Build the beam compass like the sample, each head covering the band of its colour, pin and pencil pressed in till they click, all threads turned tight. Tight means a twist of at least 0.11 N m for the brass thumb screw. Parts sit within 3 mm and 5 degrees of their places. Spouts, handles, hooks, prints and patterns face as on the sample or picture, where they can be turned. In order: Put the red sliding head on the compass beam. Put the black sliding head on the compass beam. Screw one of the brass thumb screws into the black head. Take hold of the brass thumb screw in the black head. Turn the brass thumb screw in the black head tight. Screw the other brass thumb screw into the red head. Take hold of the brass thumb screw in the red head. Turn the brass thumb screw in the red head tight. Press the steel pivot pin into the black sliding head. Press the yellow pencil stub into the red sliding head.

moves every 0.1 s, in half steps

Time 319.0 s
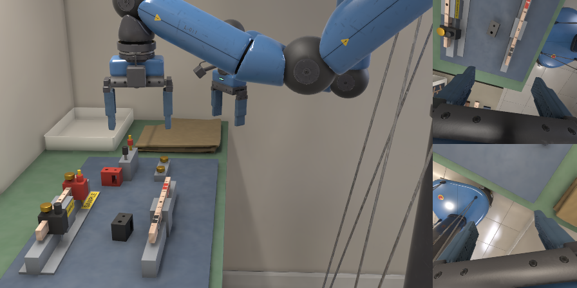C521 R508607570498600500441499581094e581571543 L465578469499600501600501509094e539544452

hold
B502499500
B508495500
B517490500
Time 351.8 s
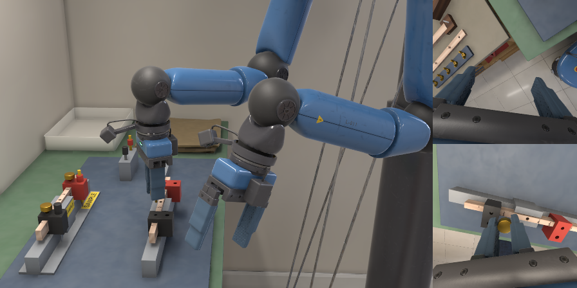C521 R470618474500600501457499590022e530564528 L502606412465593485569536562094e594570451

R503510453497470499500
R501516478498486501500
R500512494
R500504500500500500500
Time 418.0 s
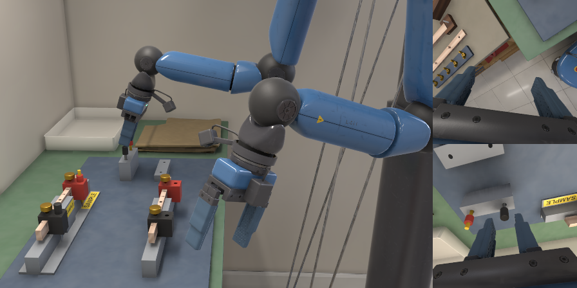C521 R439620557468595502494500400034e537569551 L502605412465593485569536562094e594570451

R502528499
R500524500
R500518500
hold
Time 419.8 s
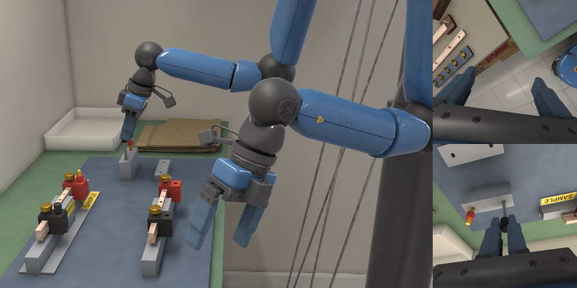C521 R439614557468595502494500400014e537569551 L502605412465593485569536562094e594570451

R515436463500498500500
R527450436500496500500
R534464414500494500500
R537472405500492500500
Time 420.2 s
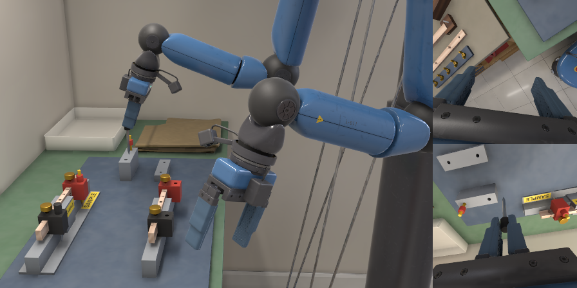C521 R445603544468595501497500400014e540570549 L502605412465593485569536562094e594570451

R541476402500492500500
R541482402499494498500
R541488402497494499500
R540494400497492499500
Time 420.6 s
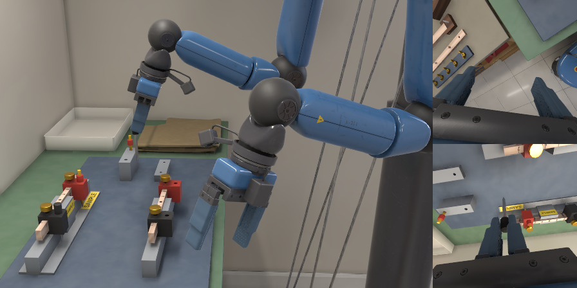C521 R454599523468595500502500400014e544570547 L502605412465593485569536562094e594570451

R542500399500492500500
R540500400500494500500
R542500399497492499500
R540498400497492499500
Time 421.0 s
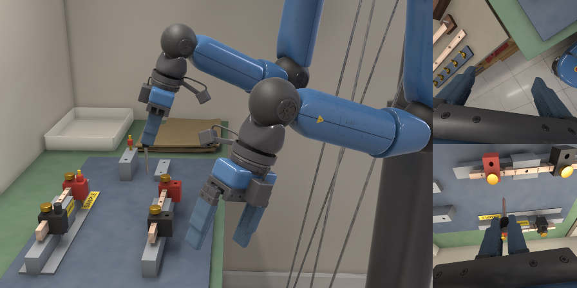C521 R463599501468595498508500400014e545570543 L502605412465593485569536562094e594570451

R540496400500492500500
R540494400500494500500
R541496402497494499500
R534508414497494499500
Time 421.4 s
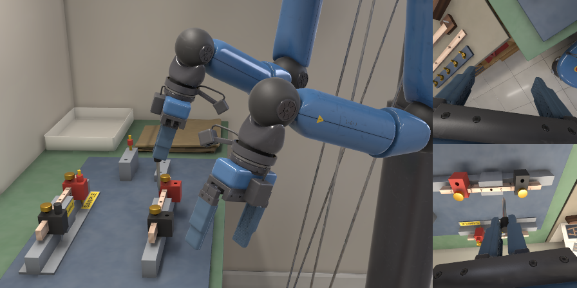C521 R473598479468595496512500401014e542569536 L502605412465593485569536562094e594570451

R529522431500494500500
R516528461
R504528488
R500516500
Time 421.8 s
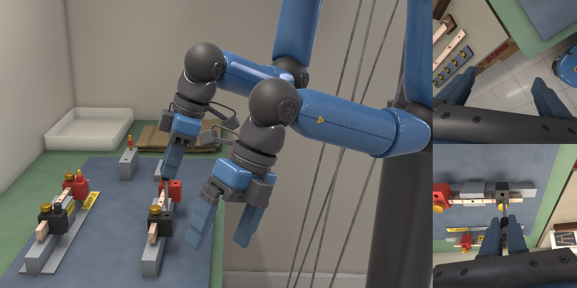C521 R477603469468595496515501401014e542568533 L502605411465593485569536562094e594570451

hold
R501500502
R500500500
R500502500
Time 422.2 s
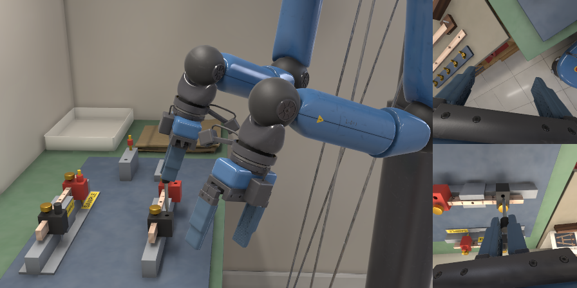C521 R477604469468595495515500401014e542568534 L502605412465593485569536562094e594570451

R500510500
R501520502
R501528502
R500534500
